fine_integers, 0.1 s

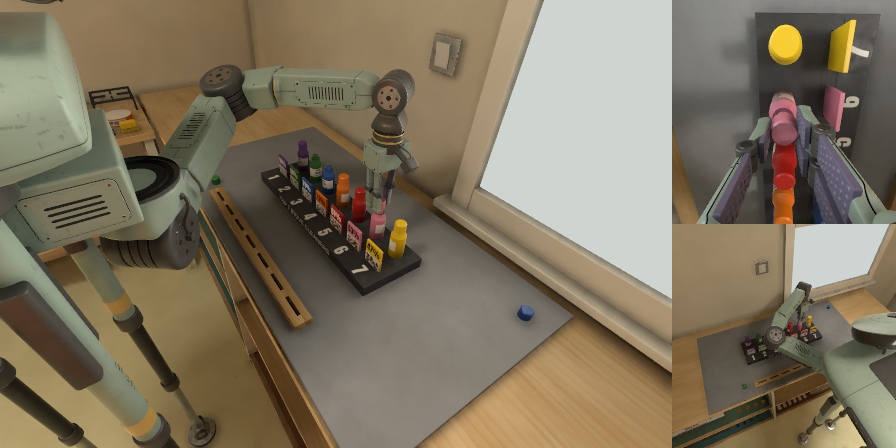R 687 -20 147, 0 0 -100, -100 -1 0, 25. Base. Camera 244 -501 606, 43 64 -64, 84 -54 2
68660,-1953,14721,22259,-22141,23,2464,0,0,0

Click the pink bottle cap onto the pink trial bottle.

68754,-2027,14410,22254,-22141,27,1664,2,3,0
